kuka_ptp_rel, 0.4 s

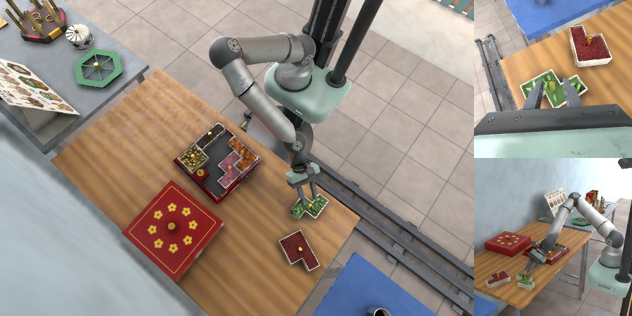R joints 23 59 71 127 -132 26 -103, 447 366 87, 32 66 -67, 90 -44 0, 36. Torso joints 446. Base. Camera 835 353 1141, -30 -25 -92, -65 76 0

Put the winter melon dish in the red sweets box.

PTP_REL {A1 -1.32, A2 0.87, A3 -0.36, A4 -0.76, A5 -0.64, A6 0.66, A7 0.22}
